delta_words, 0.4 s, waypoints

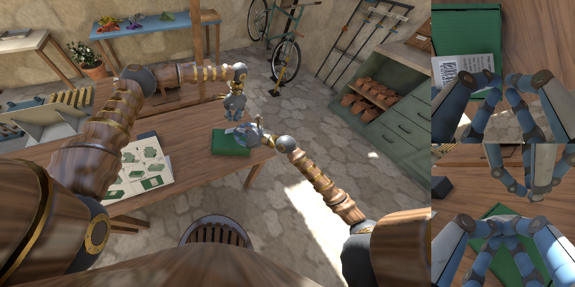R 120 648 525, -66 43 61, 63 76 15, 2, tips 0 -11 174, 10 0 174, 0 10 174, -10 0 174. L 104 640 631, 0 100 0, -67 0 74, 15, tips 0 18 179, 17 0 179, 0 -17 179, -18 0 179. Base. Camera 1626, 0 83 56, 100 0 0

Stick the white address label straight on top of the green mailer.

R left 2 down 6 tipnear 1 tipleft 1 close 2t501510494i480503485m501479485r522500484 L left 2 down 5 near 3 tipnear 2 close 1t500500500i500500500m500500500r500500500 B500500500
